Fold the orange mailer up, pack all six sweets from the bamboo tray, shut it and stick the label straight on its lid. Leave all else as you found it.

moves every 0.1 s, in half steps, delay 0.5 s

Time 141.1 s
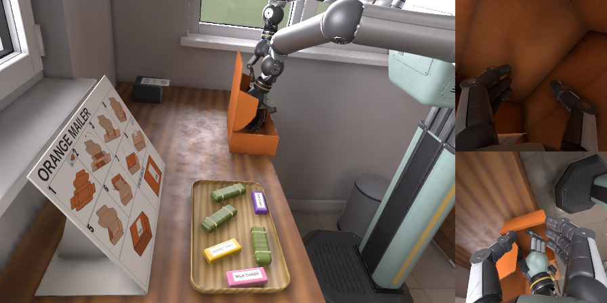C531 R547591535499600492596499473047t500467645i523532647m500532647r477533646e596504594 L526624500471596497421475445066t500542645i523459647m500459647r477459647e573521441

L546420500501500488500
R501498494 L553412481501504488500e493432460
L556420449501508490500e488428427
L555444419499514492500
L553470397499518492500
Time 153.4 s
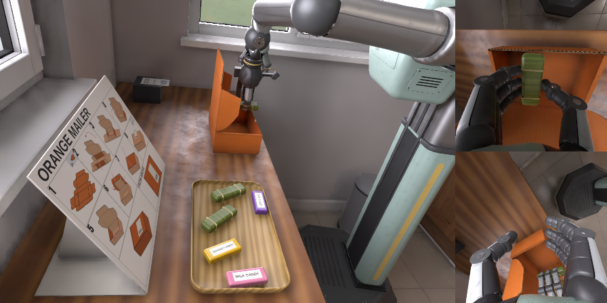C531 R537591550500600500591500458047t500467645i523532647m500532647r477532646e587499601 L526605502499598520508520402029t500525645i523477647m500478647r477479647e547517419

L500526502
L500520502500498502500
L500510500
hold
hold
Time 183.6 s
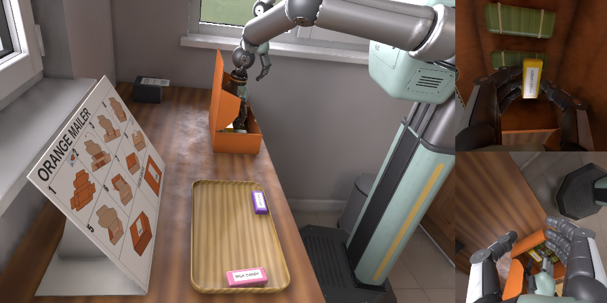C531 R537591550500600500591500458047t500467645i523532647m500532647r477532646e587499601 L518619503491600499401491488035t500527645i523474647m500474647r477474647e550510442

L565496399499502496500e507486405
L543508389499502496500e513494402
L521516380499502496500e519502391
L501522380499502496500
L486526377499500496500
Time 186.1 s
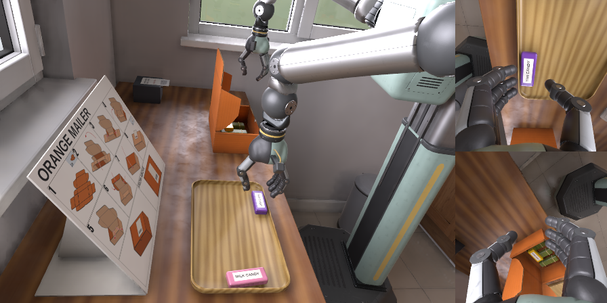C531 R537591550500600501591500458047t500467645i523532647m500532647r477532646e587500601 L537620405500600500400500495047t500533645i523468646m500468647r477469647e580514355

L482498499
L480498500
L480498500
L480498500
L482498501
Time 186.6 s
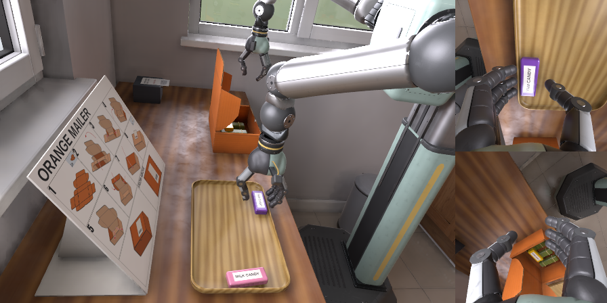C531 R537591550500600501591500458047t500467645i523532647m500532647r477532646e587500601 L536625404500600500400500495047t500533645i523468646m500468647r477469647e578517356

L500500500
L516502501
L518510501
L510516500
L504512499
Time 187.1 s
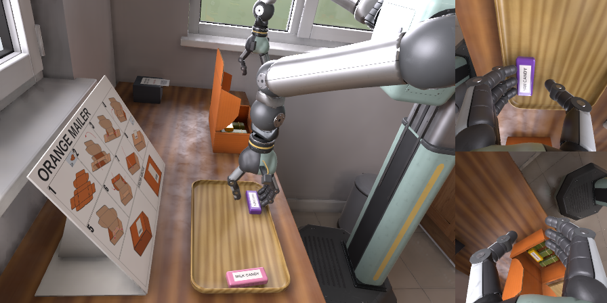C531 R537591550500600501591500458047t500467645i523532647m500532647r477532646e587500601 L530625404500600500400500495047t500533645i523468646m500468647r477468647e575517358

hold
Lr500499500
hold
Lt500498500i500502500m500502500r500502500
Lt500495500i500505500m500505500r500505500
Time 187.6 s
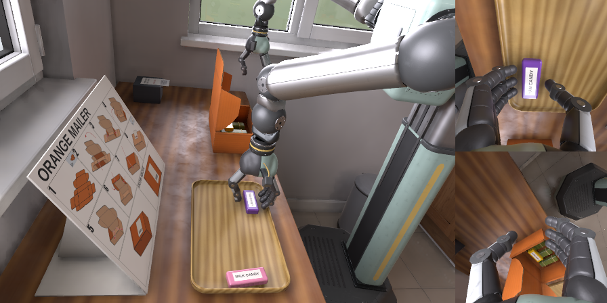C531 R538590550500600501591501458047t500467645i523532647m500532647r477532646e587500601 L532628404500600501400500495047t500533645i523468646m500468647r477469647e576519358

Lr500505500
Lt500495500i500505500m500505500r500505500
Lt500495500i500505500m500505500r500505500
Lt500495500i500505500m500505500r500505500
Lt500495500i500505500m500505500r500505500
Lt500495500i500505500m500505500r500506500
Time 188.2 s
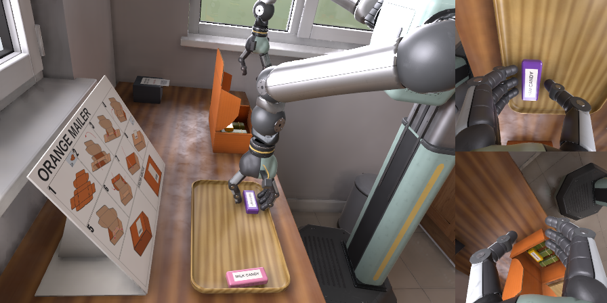C531 R537591550500600501591500458047t500467645i523532647m500532647r477532646e587500601 L532628404500600500400500495041t500530645i523471646m500472647r477473647e576519358

Lt500499500i500505500m500505500r500506500
Lt500496499i500501500m500501500r500502500
Lt500491497i500503499m500503499r500503498
Lt500485495i500504498m500504498r500505497
Li500505498m500506498
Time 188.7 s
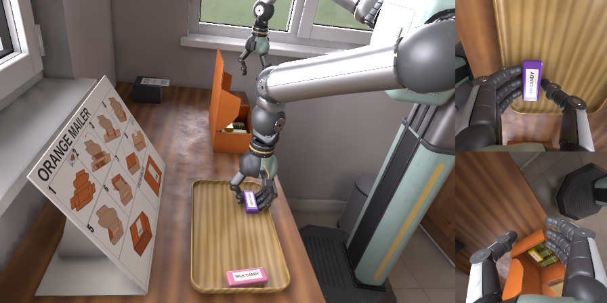C531 R537591550500600501591500458047t500467645i523532647m500532647r477532646e587500601 L532628404500600500400500495030t500525645i523477647m500478647r477478647e576519358

Lt500486495i500507498m500507498r500508498
Lt500487496
hold
hold
L503480504
L504458511
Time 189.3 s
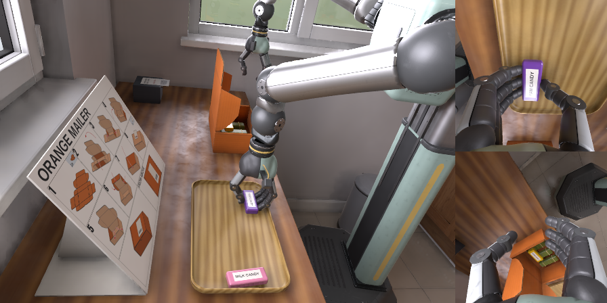C531 R537591550500600501591500458047t500467645i523532647m500532647r477532646e587500601 L532628404500600500400500495027t500523645i523477646m500478647r477479646e576519358

L508440533
L512430557e481464520
L519436582500500498500
L522450600499498496500
L523466608
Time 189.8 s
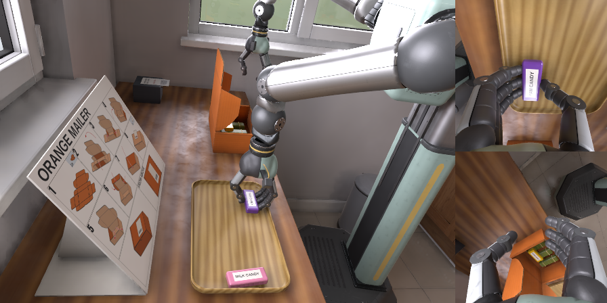C531 R537591550500600501591500458047t500467645i523532647m500532647r477532646e587500601 L532626404500600500400500495027t500523645i523478646m500478647r477479647e577517357

L522472610500498498500e446484573
L524478613502498498500e446476585
L524480611502498498500e452466592
L522480614501498496500e455472598
L522484612e460488595
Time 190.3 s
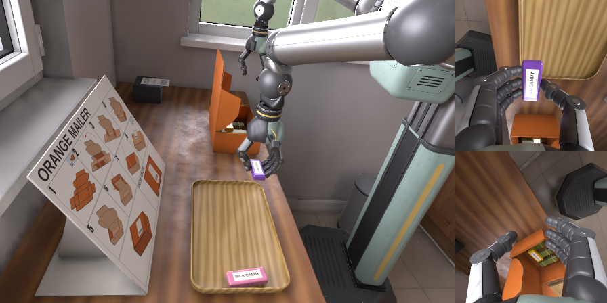C531 R537591550500600501591500458047t500467645i523532647m500532647r477532646e586499601 L536610424501600500400501494027t500523645i523478646m500478647r477479647e568510367

L518486611502498498500
L512490610502498498500
L489498606501496496500
L462510596501496496500
L438528572501496496500
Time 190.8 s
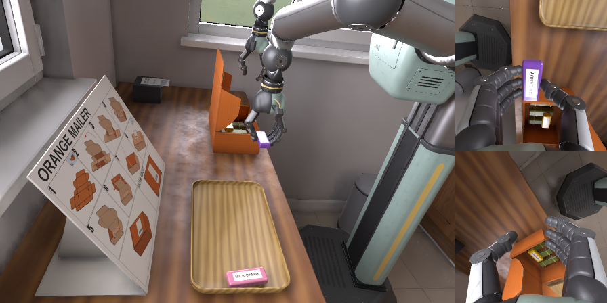C531 R537591550500600501591500458047t500467645i523532647m500532647r477532646e586499601 L542605455504600500400504492027t500523645i523478646m500478647r477479647e555503392

L427548544501498496500
L443560522e495534550
L471560509
L490548502
L500536500e497534507
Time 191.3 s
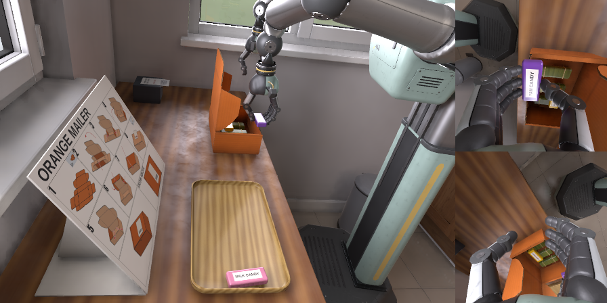C531 R537591550500600500591500458047t500467645i523532647m500532647r477532646e586499601 L537606484507600500401507489027t500523645i523478646m500478647r477479647e549507419

L502522498e498528500
L502516498500498502500
hold
L504500497
L504498497
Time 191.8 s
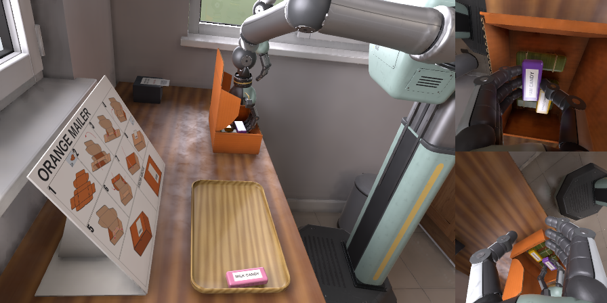C531 R537591550500600500591500458047t500467645i523532647m500532647r477532646e587499601 L527620489509600501401509489027t500523645i523478646m500478647r477479647e548516427

hold
hold
hold
L501498496
hold
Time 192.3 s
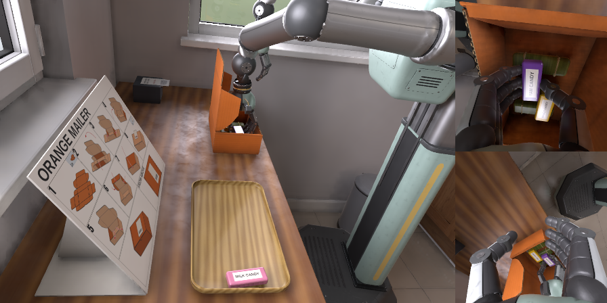C531 R537591550500600500591500458047t500467645i523532647m500532647r477532646e587499601 L527623489508600501401508488027t500523645i523478646m500478647r477479647e547519427

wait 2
Lt500494498i500504499m500504499r500504499
Lt500501500i500501500m500501500r500501500
L502496498i500499500m500499500r500499500
hold
L504496497t500500499i500498500m500498500r500498500
L504492497t500501500i500498500m500498500
L502470498t500505500i500495500m500495500r500495500
L505444495500496500500t500509500i500492500m500492500r500491500
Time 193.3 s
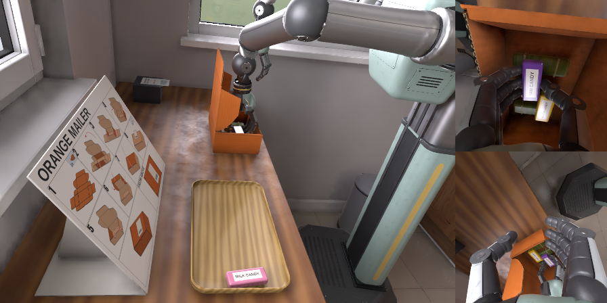C531 R537591550500600500591500458047t500467645i523532647m500532647r477532646e587499601 L527623489508600501401508488029t500525645i523478647m500478647r477479647e547519427

L522426488500478500500t500508500
L545420478498458500500t500505500e506444454
L566440460498442500500e508456444
L575464444496436501500e511466427
L560482416498440500500e517474416
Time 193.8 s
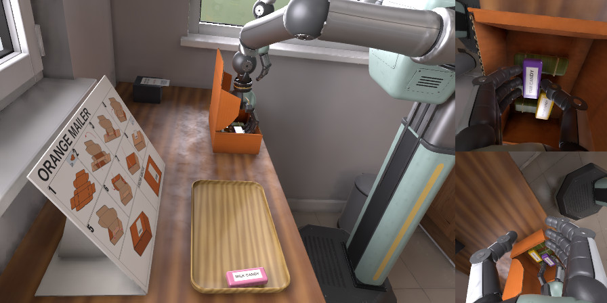C531 R537591550500600500591500458047t500467645i523532647m500532647r477532646e587499601 L527619489508600501401508488035t500527645i523474647m500474647r477475647e548515425

L536490394498450500500e523488400
L517496381498460498500e530500393
L507498379498466498500e538504394
L498498378498472500500e546504394
L493500379498474500500e553506397
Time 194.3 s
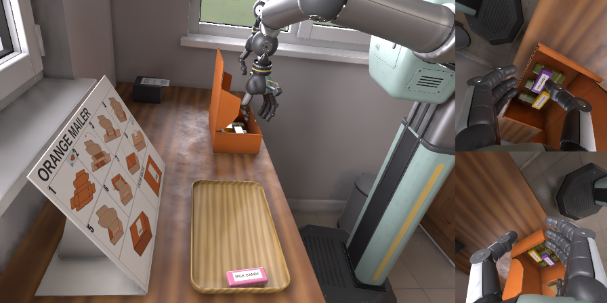C531 R538591550500600500591500458047t500467645i523532647m500532647r477532646e587499601 L541603478505600502417506444047t500533645i523468647m500468647r477468647e551504406

L489500384498476500500e555508411
L487502380498478500500e562510414
L485502381498478500500e562512426
L485502383498478500500e561514434
L485502383498476500500e562516440
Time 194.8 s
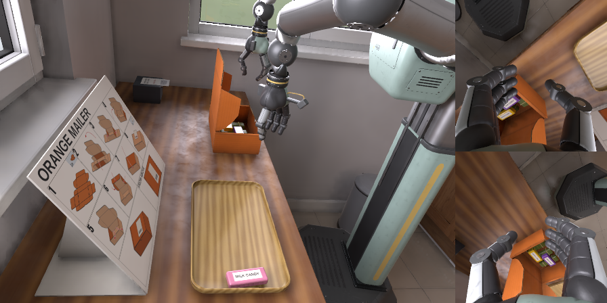C531 R537591550500600500591500458047t500467645i523532647m500532647r477532646e587499601 L544603443504600503443505418047t500533645i523468647m500468647r477468647e563504376

L485504383498474502500e560516451
L483508381496472503500
L481506385496472501500
L481508385498470500500
L481512385498466500500
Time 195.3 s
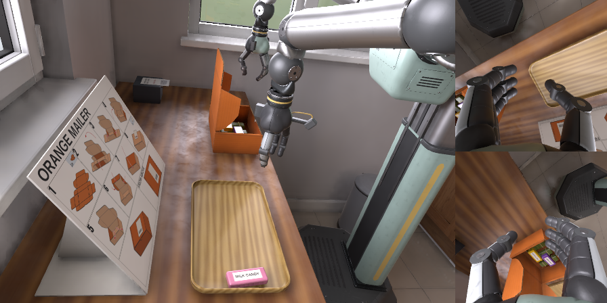C531 R537590550500600500591500458047t500467645i523532647m500532647r477532646e587499601 L540603414503600503460504408047t500533645i523468647m500468647r477468647e581508355

L480516388496462503500
L476518389496458503500
L475524393496460503500
L478532398496464501500
L484538424496478501500
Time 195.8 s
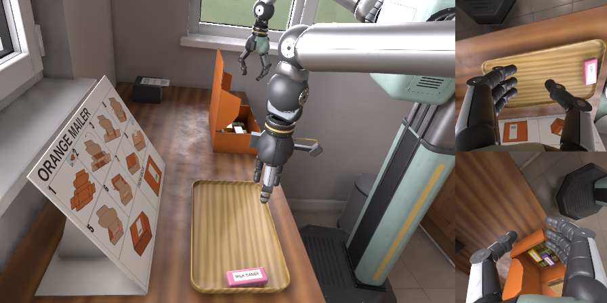C531 R537591550500600501591500458047t500467645i523532647m500532647r477532646e587500601 L535606381502600503487503401047t500533645i523468647m500468647r477468647e595513345

L488536455498492502500
L494522481
hold
hold
L505496503498500500500
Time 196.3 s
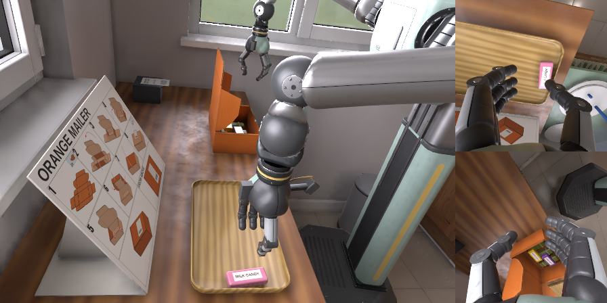C531 R537591549500600501591501458047t500467645i523532647m500532647r477532646e587500601 L528614352501600501522501403047t500533645i523468647m500468647r477468647e596517344

L502498502
L500500502
L497512505500502500500e483494509
L495524507500504500500e478500512
L495530505
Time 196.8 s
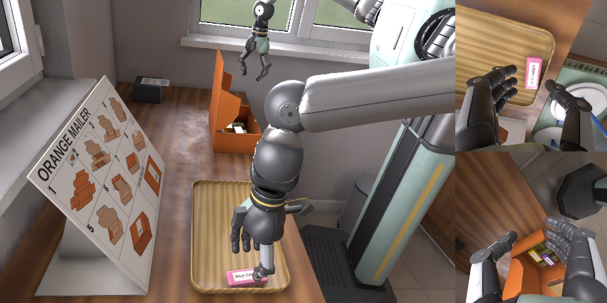C531 R537591550500600501591500458047t500467645i523532647m500532647r477532646e587500601 L527618348500600500524501403047t500533645i523468647m500468647r477468647e596518344

L500532502
L501518504
L501504508
L501498514
L499498518
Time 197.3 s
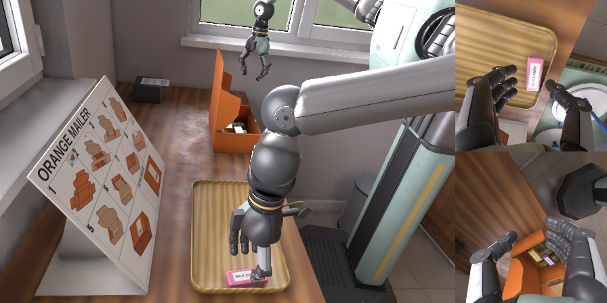C531 R537591550500600501591501458047t500467645i523532647m500532647r477532646e586500601 L526622349500600500522500403047t500533645i523468647m500468647r477468647e593519346

L498498521
L498498521
L498496521
L499496518
L502498502
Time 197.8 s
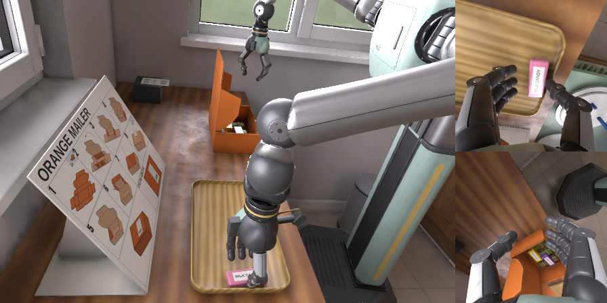C531 R537590549500600501591501458047t500467645i523532647m500532647r477532646e586499601 L525626350500600500522500403047t500534645i523468647m500468647r477468647e591520347

L506502487
L506510487
L503514495
L502510500
hold
